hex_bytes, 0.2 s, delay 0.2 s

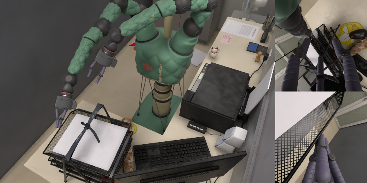R -431 977 653, -20 50 -84, -20 -86 -47, 2. L -251 850 863, -51 77 -39, 40 60 69, 54. Camera 1948, -3 75 67, 100 4 0

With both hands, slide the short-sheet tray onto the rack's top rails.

8027FE7FD800800800FFF8028147E67E7812808787
